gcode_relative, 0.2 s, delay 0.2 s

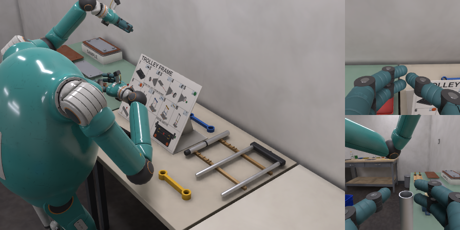R 294 157 1017, -8 100 0, 100 8 2, 34, tips 0 -26 145, 12 25 147, -12 24 146. L 543 298 1141, 77 -9 -63, -11 -99 1, 0, tips 0 13 144, 12 -1 146, -12 -1 146. Base. Camera -503 -1274 1823, 54 66 -52, 77 -64 -1

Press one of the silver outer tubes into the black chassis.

T1 G91 G1 X0.4 Y0.2 Z-38.5 A0.0 B0.0 C0.0 S34.1
T2 M100 (thumb) 0.0 0.6 0.7
T2 M100 (index) 0.0 -0.6 0.7
T2 M100 (middle) 0.0 -0.6 0.7
